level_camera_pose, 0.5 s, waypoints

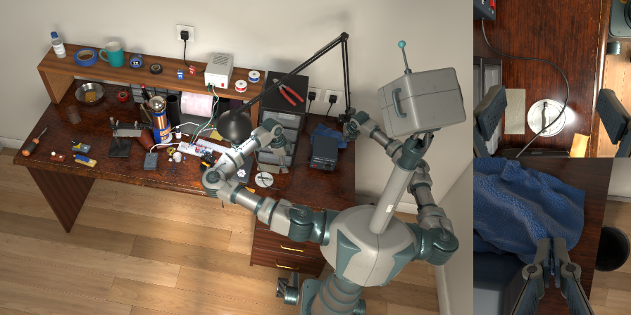R 574 1494 1320, -2 94 35, 100 3 -2, 2. L 260 1398 1087, 38 92 -6, -16 0 -99, 91. Base. Camera 1560, 2 78 62, 100 -3 0
R644873580498594535600503498002 L565849522538592494484500401091 B500500500

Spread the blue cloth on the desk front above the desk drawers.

R644853575496594535600503503004 L565850522538592494484500401091
